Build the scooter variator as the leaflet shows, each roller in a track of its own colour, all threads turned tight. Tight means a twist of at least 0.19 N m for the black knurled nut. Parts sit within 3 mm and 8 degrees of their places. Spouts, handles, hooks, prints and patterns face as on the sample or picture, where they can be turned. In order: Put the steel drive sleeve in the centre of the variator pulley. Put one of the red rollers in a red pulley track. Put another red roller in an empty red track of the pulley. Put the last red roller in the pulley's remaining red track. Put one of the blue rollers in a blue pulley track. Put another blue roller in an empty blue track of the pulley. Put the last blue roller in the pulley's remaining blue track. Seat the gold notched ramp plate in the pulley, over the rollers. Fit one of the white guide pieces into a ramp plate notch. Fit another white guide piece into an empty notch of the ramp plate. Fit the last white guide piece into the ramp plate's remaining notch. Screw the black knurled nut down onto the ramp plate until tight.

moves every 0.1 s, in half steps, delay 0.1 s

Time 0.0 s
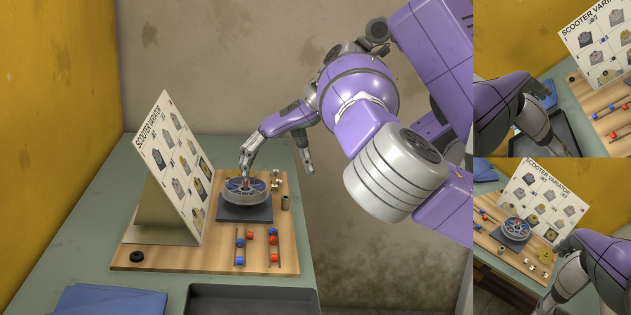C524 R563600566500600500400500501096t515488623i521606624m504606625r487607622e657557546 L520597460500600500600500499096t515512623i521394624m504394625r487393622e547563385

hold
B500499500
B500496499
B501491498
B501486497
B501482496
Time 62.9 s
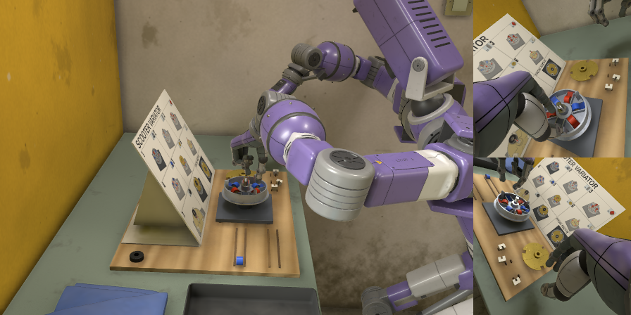C524 R530627594500600500412500452028t515525624i523569626m506569625r490540566e613597642 L511630517509599505572497431011t515472624i515435625m506456574r490459566e546590424

L484510395494464504500
L485520396492464503500
L485528398495464502500e551512448
L485536402495464502500e551512452
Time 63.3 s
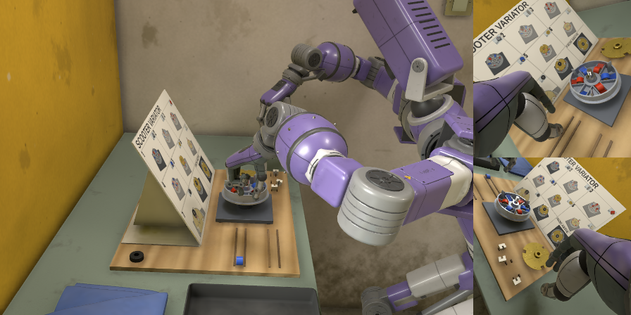C524 R530627594500600500412500452028t515525624i523569626m506569625r490540566e613598642 L507634492505600503590497456011t515472624i515435625m506456574r490459566e557593410

L486542409494464504500e544518462
L488548425496464505500e537516470
L491550449497466503500
L496544468497468503500
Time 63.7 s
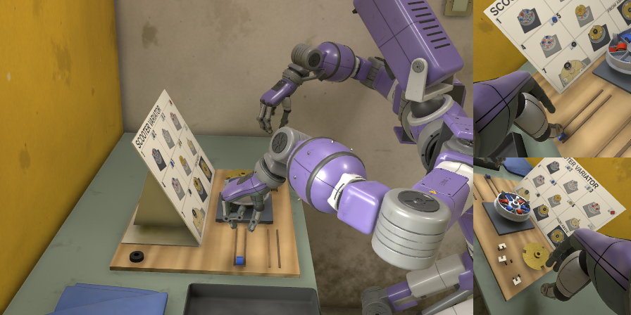C524 R530627594500600500412500452028t515525624i523569626m506569625r490540566e613597642 L504644475502600501598498482011t515472624i515435625m506456574r490459566e565596404

L499532487497474503500
L500520496498482504500
L500506500499492502500
hold
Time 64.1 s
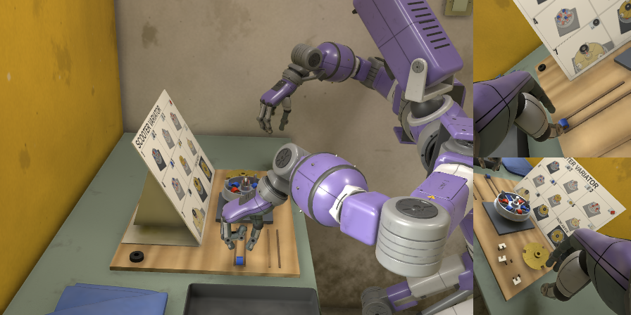C524 R530627594500600500412500452028t515525624i523569626m506569625r490540566e613597642 L504649473500600501600500496011t515472624i515435625m506456574r490459566e564598405

L499500502
hold
L500508500500498500500t500502500i500498500
L501524498500496500500
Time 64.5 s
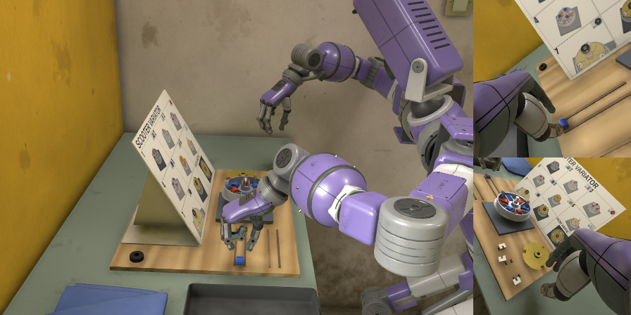C524 R530627594500600500412500452028t515525624i523569626m506569625r490540566e613597642 L504649473500600500600500496011t515472624i515435625m506456574r490459566e564598405

L501530498500496500500
L500524500
L500516500
L500512500
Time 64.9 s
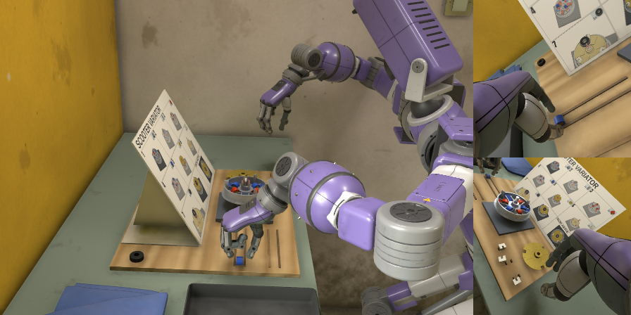C524 R530627594500600500412500452028t515525624i523569626m506569625r490540566e613597642 L504654473500600500600500499014t515474624i515433625m506456574r490459566e564600405

L500508500
L500504500
hold
hold
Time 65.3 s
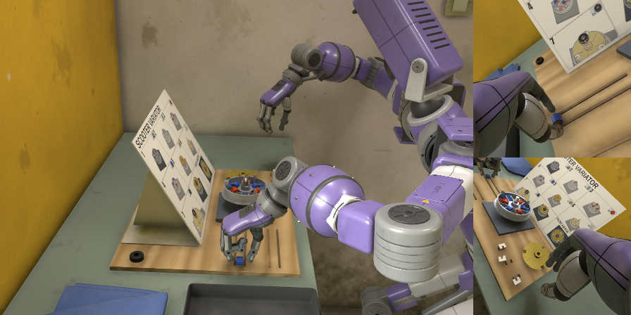C524 R530627594500600500412500452028t515525624i523569626m506569625r490540566e613597642 L504656473500600500600500499014t515474624i515433625m506456574r490459566e564601405

Lt500494500i500504500
hold
Li500504500
Lt500495500i500505500
Lt500496500
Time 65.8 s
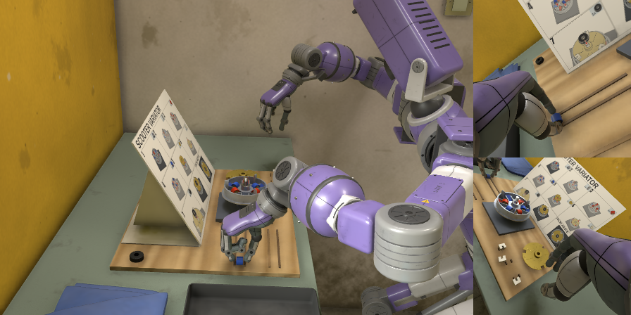C524 R530627594500600500412500452028t515525624i523569626m506569625r490540566e613597642 L504656473500600500600500499006t515468624i516437625m506456574r490459566e564601405

Lt500496500i500505500
Lt500499500i500501500
Lt501495498i501505498m500500499
Lt501491497i502509497m500500497r500500497
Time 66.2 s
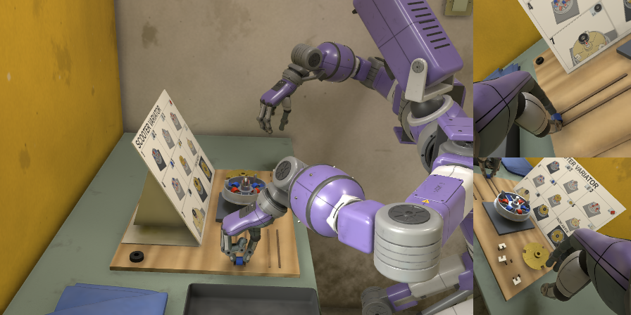C524 R530627594500600500412500452028t515525624i523569626m506569625r490540566e613597642 L504656473500600500600500499003t515466625i516440626m506456574r490459566e564601405

Lt501488496i502511496
L500494500m500500497
L500484500m500500497r500500497
L501470509498500499500m500500497
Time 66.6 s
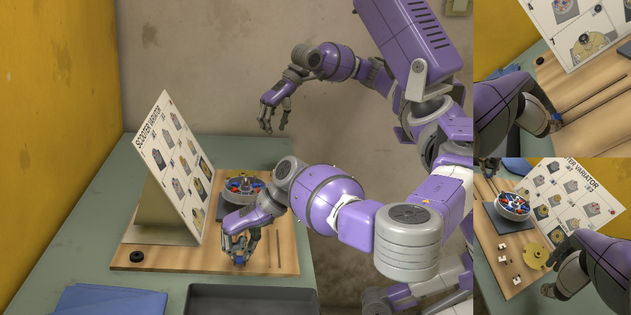C524 R530627594500600500412500452028t515525624i523569626m506569625r490540566e613597642 L504654473500600500600500499002t515465624i516441625m506456571r490459562e564600405

L501458524497500501500m500500497r500500497
L503452549496500500500e461472531
L504452571494500499500m500500497r500499497
L504452587494502499500
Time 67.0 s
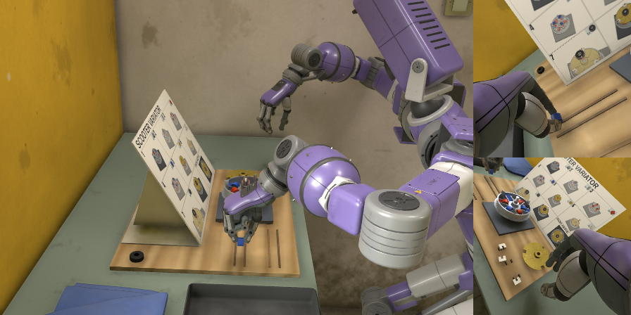C524 R530627594500600500412500452028t515525624i523569626m506569625r490540566e613597642 L505644483500600497600500498002t515465624i516441625m506456568r490459559e555595412

L506458594494502499500
L507462596m500500497r500499498
L507466596496500500500e446470592
L507472596493502501500e452470597
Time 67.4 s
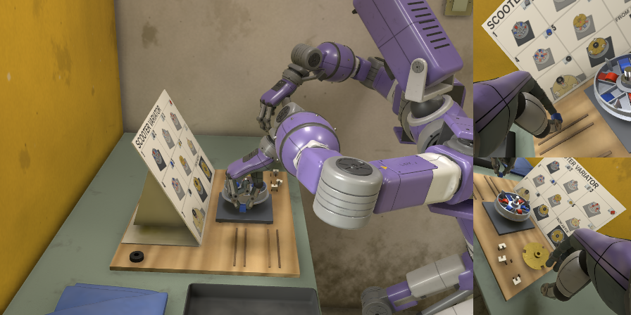C524 R530627594500600500412500452028t515525624i523569626m506569625r490540566e613597642 L506636504500600493600500498002t515465624i516441625m506456564r490458557e542590431

L507482596493502501500e460476598
L506492589496502500500e470484591
L504506571496502500500
L504516547496500500500
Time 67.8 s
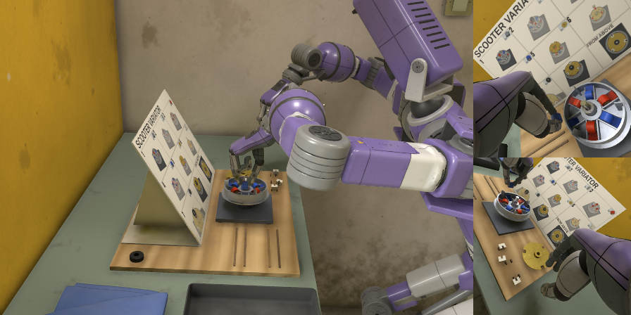C524 R530627594500600500412500452028t515525624i523569626m506569625r490540566e613598642 L508634522500599488600500496002t515465624i516441625m506456564r490458556e535586451

L502518525496500500500
L501514509
L499508502
hold
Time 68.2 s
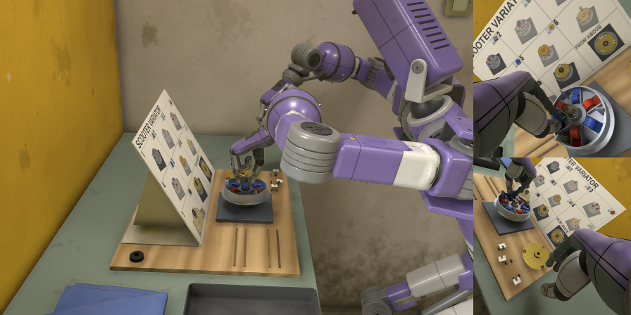C524 R530627594500600500412500452028t515525624i523569626m506569625r490540566e613598642 L508637526500599486600500496002t515465624i516441625m506456564r490458556e534587455

hold
hold
L503508499500502500500
L503516499
L501520498
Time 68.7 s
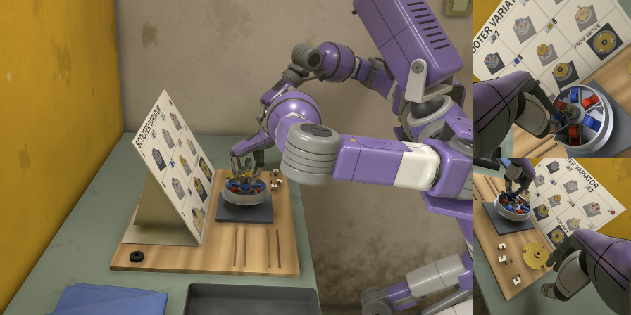C524 R530627594500600500412500452028t515525624i523569626m506569625r490540566e613598642 L508639525500599486600500495002t515465624i516441625m506456564r490458556e534588455

L500518500t502489497m500499499r500499499
L500516500
L500512500
L500508500
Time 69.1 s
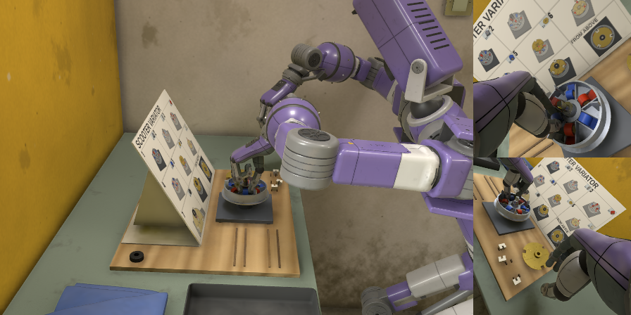C524 R530627594500600500412500452028t515525624i523569626m506569625r490540566e613598642 L508642525500599486600500495002t515465624i516440625m507455563r490457555e533590455

hold
hold
hold
Rt500495500i500505500m500505500 Lt501495498i501505498
Lt500501500i500501500
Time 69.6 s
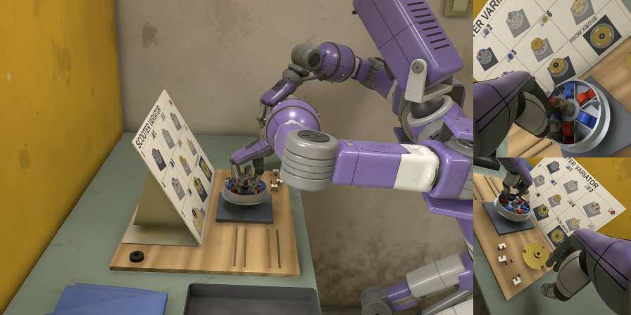C524 R530627594500600500412500452030t515524624i523569626m506569625r490540566e613598642 L508643525500599486600500495002t515465624i516440625m507455563r490457555e533591455

Li500499500
Lt500501500i500498500
Lt500502500i500498500
Lt500503500i500497500
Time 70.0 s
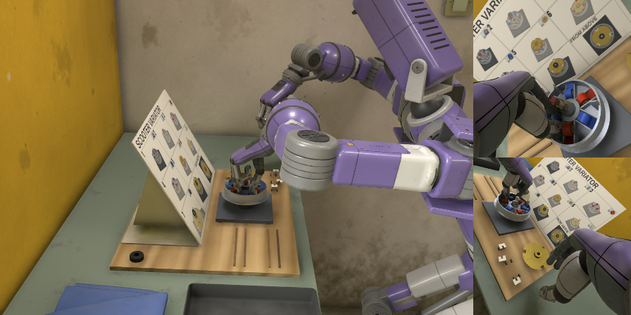C524 R530627594500600500412500452038t515520624i523573626m506573625r490540566e613598642 L508643525500599486600500495005t515467624i516438625m507455563r490457555e533591455

Lt500503500
Lt500504500i499498500m500500503r500502504
Lm500502507r500501505
Lm500502507r500501505
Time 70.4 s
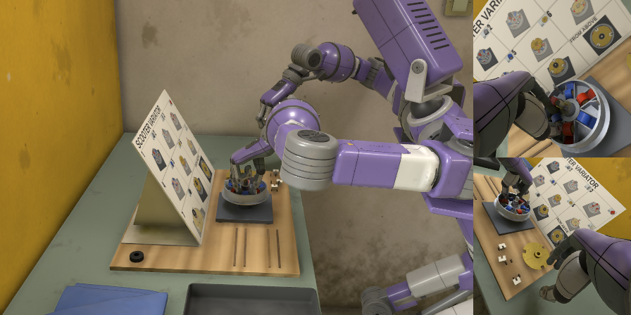C524 R530627594500600500412500452038t515520624i523573626m506573625r490540566e613598642 L508643525500599486600500495011t515471624i515435625m507455566r490458558e533591455

R495504496 L500492500m500500503r500501506
R487510490 L500480500m500501504r500501505
R477518484 L502464496500504500500r500501504e505476493
R467526475500502500500 L500448489501510498500m500501504r500501503e509468478
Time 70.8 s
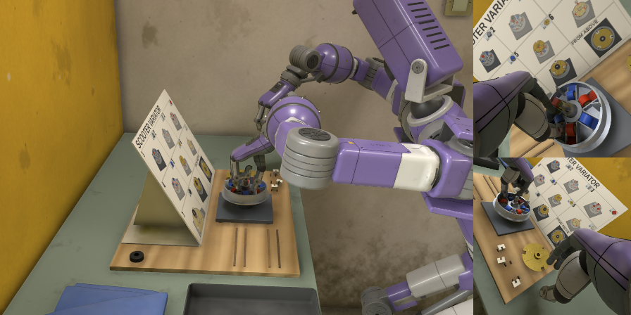C524 R527630591500600500412500452038t515520624i523573626m506573625r490540566e610598641 L508637525500599486600499493010t515471624i515435625m507458572r490459565e534588454

R456534466 L504436471503516497500e516468452
R448542458 L507432447505520498500
R444546457 L510436426505524498500m500499501
R444548457 L512444411503524497500
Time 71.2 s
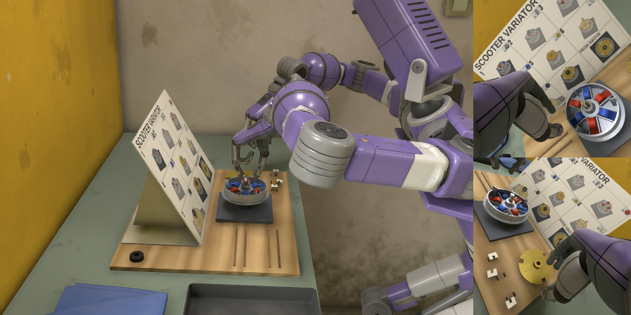C524 R517638584501600500412501453038t515520624i523573626m506573625r490540566e597601638 L509624515499599490598499479010t515472624i515435625m507457573r490460566e539583439

R453544463 L513460403504524495500
R464538472 L513472399506524496500e571510389
R476532481 L513482397505524498500
R487522490499502502500 L514490395503526497500
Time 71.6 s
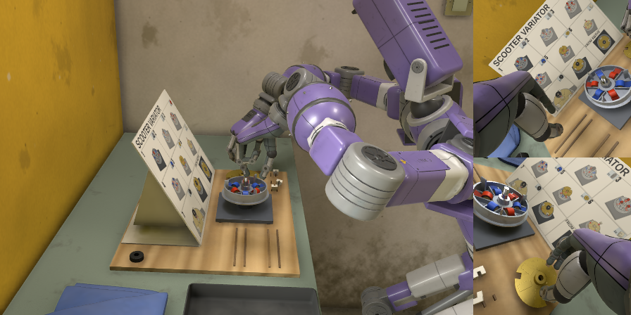C524 R508646577501600500412501453038t515520624i523573626m506573625r490540566e588604635 L512617493499600494592498462011t515472624i515435625m507457574r490460566e554585415

R493514495 L513504397503526497500
L513516399505524498500
L510528415505524498500
L508538440505524498500
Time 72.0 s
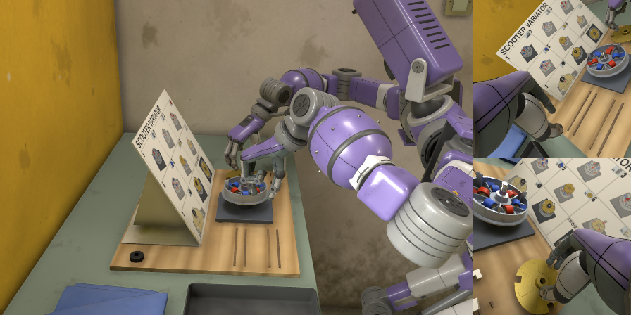C524 R508648576500600500411500454038t515520624i523573626m506573625r490540566e587605634 L515620472500600498584499445011t515472624i515435625m507457574r490460566e574593399

L504538465503522499500
L501528483502518501500
L499518493502512501500
hold
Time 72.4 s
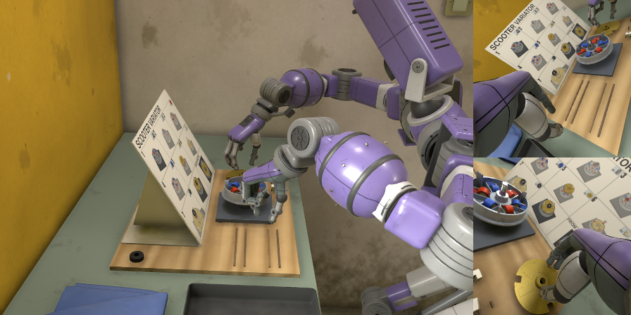C524 R508648576500600500411500454038t515520624i523573626m506573625r490540566e587605634 L516627467499600500575500434011t515472624i515435625m507457574r490460566e580596396

hold
hold
R500516500e500496500
R500530500
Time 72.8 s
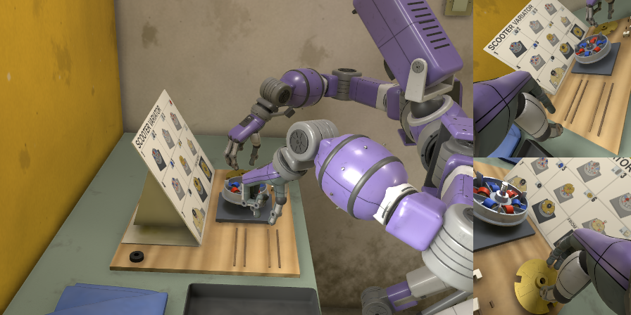C524 R508649576500600500411500454038t515520624i523573626m506573625r490540566e587604634 L516627467500600500575500434011t515472624i515435625m507457574r490460566e580596396

R499528502
R502520501
R500514500
R500512500
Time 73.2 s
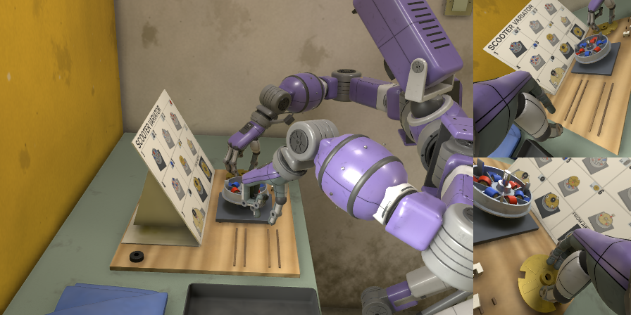C524 R508654576500600500411500454038t515520624i523573626m506573625r490540566e588606634 L516627467500600500575500434011t515472624i515435625m507457574r490460566e580596396

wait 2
R500500500
hold
Rt500504500i500497500m500497500
Rt500506500i500494500m500495500
hold
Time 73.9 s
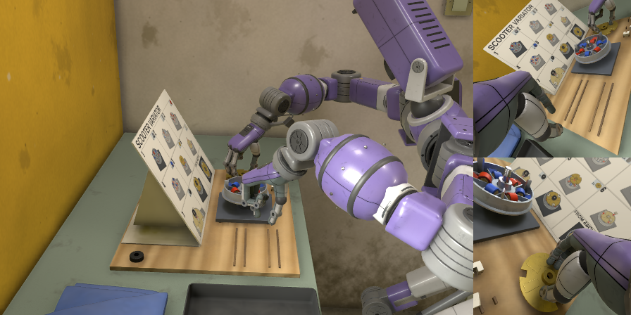C524 R508655576500600500411500454035t515522624i523572626m506572625r490540566e588606634 L516627467500600500575500434011t515472624i515435625m507457574r490460566e580596396

Rt500505500i500494500m500495500
Rt500504500i500494500m500495500
Rt500504500i500494500m500495500
Rt500504500i500494500m500495500
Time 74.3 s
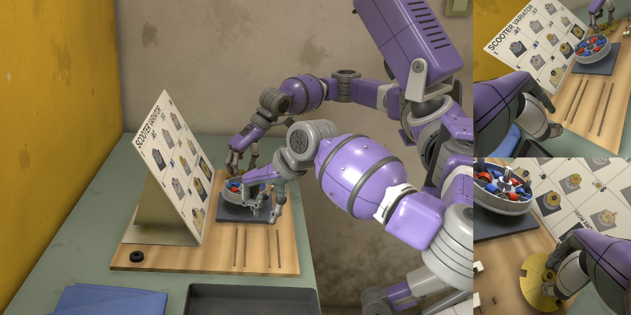C524 R508655576500600500411500454022t515528624i524564626m506566625r490540566e588606634 L516627467500600500575500434011t515472624i515435625m507457574r490460566e580596396

Rt500504500i500494500m500495500
Rt500499500i500499499m500495500
Rt501504499i500497499m500499499
Rt501512497i499494498m500497498r500500498
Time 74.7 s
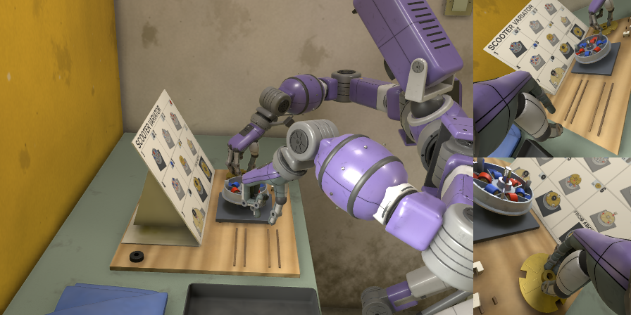C524 R508655576500600500411500454019t515527625i524561626m506562626r490540566e588606634 L516627467500600500575500434011t515472624i515435625m507457574r490460566e580596396

Rt502518495i499492498m500496497r500500497
R500498500t501514496i499493498
R500488500i499492498m500494498r500500497
R501476498r500500497
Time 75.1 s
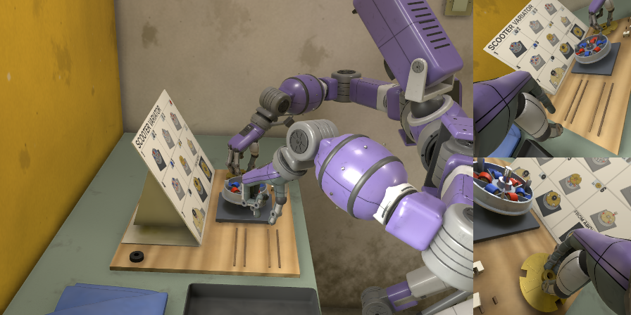C524 R508655577500600500411500454016t515530624i524561626m506562625r490540563e588606634 L516627467500600500575500434011t515472624i515435625m507457574r490460566e580596396

R500462489500504500500t501514496i498491497
R499450476500508500500r500500497
R500442454502510501500t502516495i498491497m499493497
R501440437501514498500t503518495i498490497m499492497r500501497
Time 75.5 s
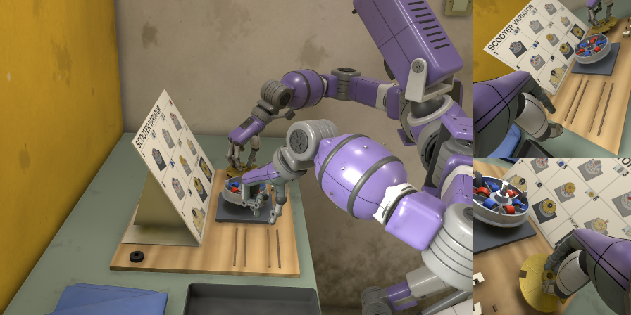C524 R508644571500600500409500458016t514530624i524560626m506562625r490540559e584603633 L516627467500600500575500434011t515472624i515435625m507457574r490460566e580596396

R501446426500514500500
R501450420500514500500e444470463
R501454416500516500500r500501499
R501460416500516500500
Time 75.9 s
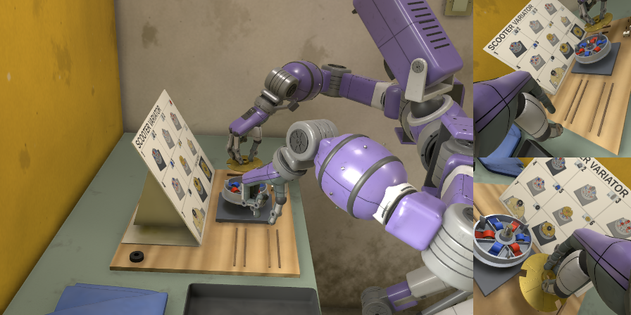C524 R508634556500600500405500467016t515530624i524561626m506562625r490541557e572597624 L516627467500600500575500434011t515472624i515435625m507457574r490460566e580596396

R501468416500514500500
R500476418500514500500t501517494r500501499
R502490429500514500500
R501502446500514500500e465490455
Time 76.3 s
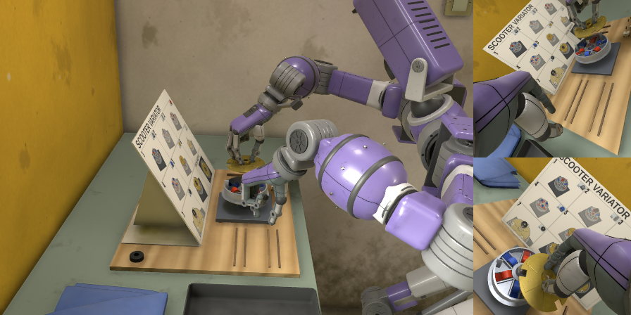C524 R508628538500600500402500478016t515530624i524561626m506562625r490542556e559594611 L516627467500600500575500434011t515472624i515435625m507457574r490460566e580596396

R501510468500512500500e479492472
R499514487499510502500
hold
R500504500
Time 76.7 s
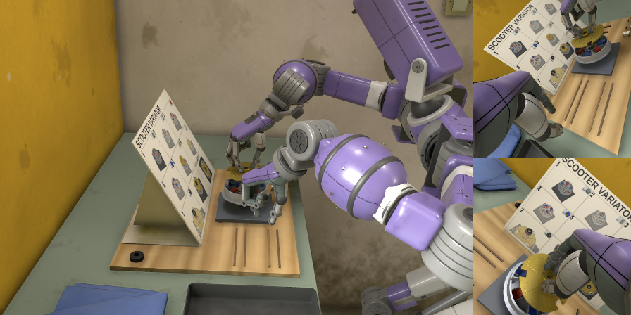C524 R508631532500600500401500487016t515530624i524561626m506562625r490543556e556593607 L516627467500600500575500434011t515472624i515435625m507457574r490460566e580596396

hold
hold
R501502498
R501506498501498498500
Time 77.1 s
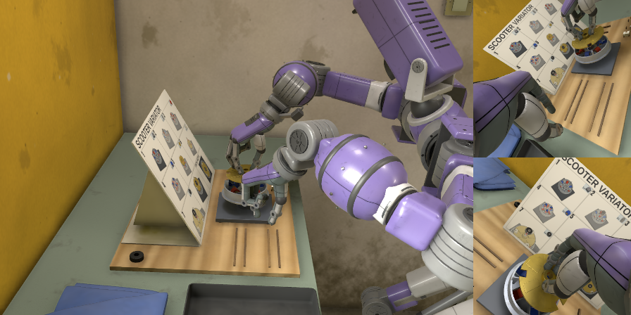C524 R508631532500600500401500487016t515530624i524561626m506562625r490543556e556594607 L516627467500600500575500434011t515472624i515435625m507457574r490460566e580596396

R500508500
R500510500500500500500
R500512500
R500510500
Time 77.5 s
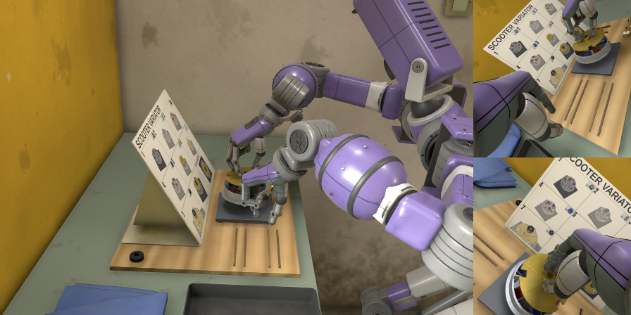C524 R508634532500600500401500486016t515530624i524561626m506562625r490543556e556595607 L516627467500600500575500434011t515472624i515435625m507457574r490460566e580596396

R500506500
hold
hold
hold
R500504500
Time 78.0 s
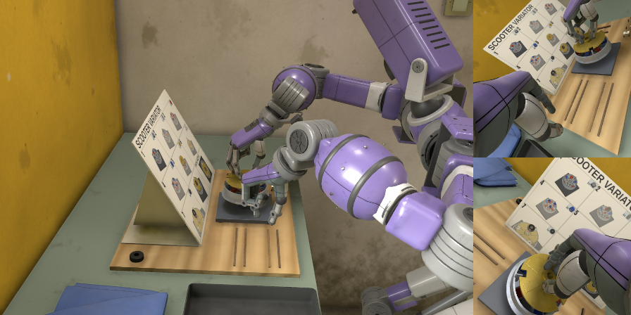C524 R508635532500600500401500486016t515530624i524561626m506562625r490543556e556595607 L516627467500600500575500434011t515472624i515435625m507457574r490460566e580596396

R500510500
R500514500
R500512500
R500508500
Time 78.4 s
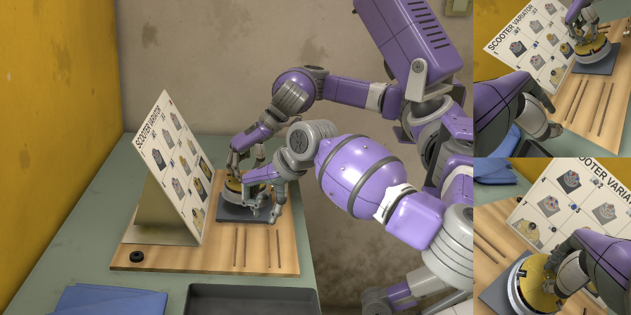C524 R508637532500600500401500486016t515530624i524561626m506562625r490543556e556597607 L516627467500600500575500434011t515472624i515435625m507457574r490460566e580596396

R500508500
hold
hold
hold
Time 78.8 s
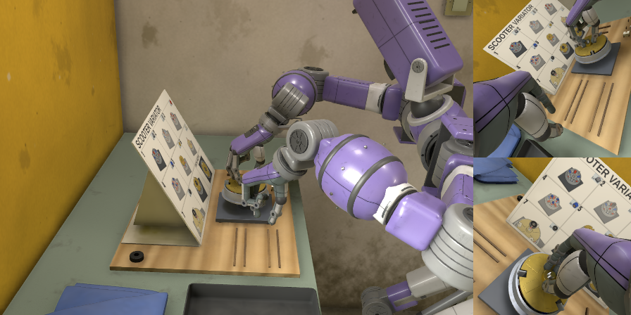C524 R508638532500600500401500486016t515530624i524560626m506562625r490543556e556598608 L516627467500600500575500434011t515472624i515435625m507457574r490460566e580596396

R500498500500502500500
R500498500500504500500t502517495i497489496
hold
R500500500
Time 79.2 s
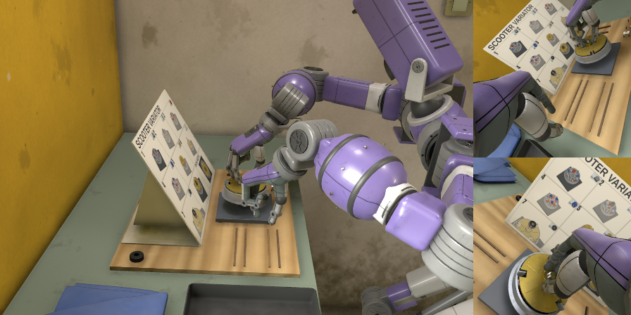C524 R508638532500600500401500488016t515530624i523561626m506562625r490543556e556598607 L516627467500600500575500434011t515472624i515435625m507457574r490460566e580596396

hold
hold
R500498500
R500498500500498500500
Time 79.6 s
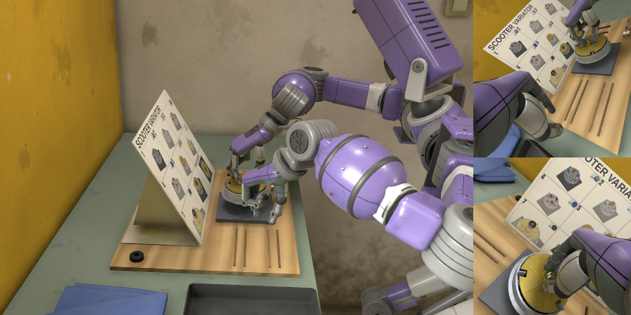C524 R508638532500600500401500488016t515530624i523560626m506561625r490543556e556598607 L516627467500600500575500434011t515472624i515435625m507457574r490460566e580596396

R500498500500496500500
R500500500
hold
hold
